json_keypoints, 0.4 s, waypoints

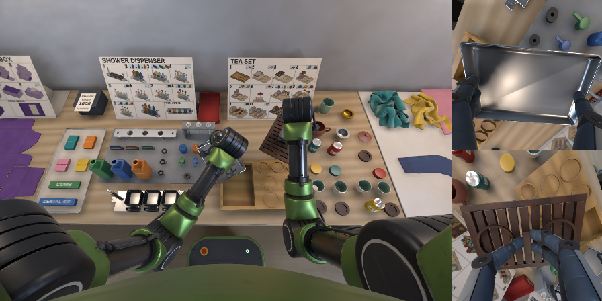R 522 -230 1017, 0 0 -100, -87 50 0, 6, tips 0 -11 144, 12 12 146, -12 12 146. L 464 19 942, 0 0 -100, 87 50 0, 126, tips 0 84 141, 12 -81 143, -12 -81 143. Base. Head 0 62. Camera 98 1 1694, 47 0 -88, 0 -100 0
{"right": {"points": [522.0, -229.6, 1137.2, 533.1, -236.0, 1017.1, 510.7, -223.1, 1017.2], "thumb": [0.0, -11.4, 144.2], "index": [11.5, 11.6, 146.0], "middle": [-11.5, 11.6, 145.9]}, "left": {"points": [463.4, 18.8, 1062.4, 527.1, 55.6, 942.7, 400.5, -17.4, 942.2], "thumb": [0.0, 84.0, 140.7], "index": [11.5, -81.2, 142.9], "middle": [-11.5, -81.2, 142.9]}, "base": [0.0, 0.0, 0.000], "head": [-0.001, 1.082]}

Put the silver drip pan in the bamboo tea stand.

{"right": {"points": [522.0, -231.1, 1137.1, 530.6, -236.0, 1017.1, 513.3, -226.0, 1017.1], "thumb": [0.0, 6.8, 135.1], "index": [11.5, -6.1, 137.2], "middle": [-11.5, -6.1, 137.2]}, "left": {"points": [416.6, -27.0, 1024.0, 488.6, -14.6, 904.0, 344.8, -40.4, 904.0], "thumb": [0.0, 103.7, 125.9], "index": [11.5, -98.1, 132.5], "middle": [-11.5, -98.1, 132.5]}, "head": [-0.002, 1.081]}
